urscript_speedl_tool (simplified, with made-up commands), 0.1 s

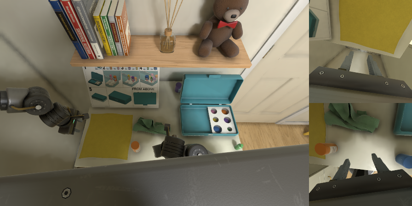R 41 722 160, -11 97 22, 96 5 28, 66. L -388 703 268, -6 99 16, -6 16 -99, 42. Base. Head -6 60. Camera 1619, 0 87 50, 100 0 0

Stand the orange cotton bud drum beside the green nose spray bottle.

right: speedl(in_tool([0.084, -0.225, 0.011, 0.09, 0.34, -0.40]), a=5)
right: rq_move(103)
left: speedl(in_tool([0.000, 0.000, 0.000, 0.00, 0.00, 0.00]), a=5)
left: rq_move(158)
set_base([0.000, 0.000, 0.00])
set_head([0.00, 0.00])
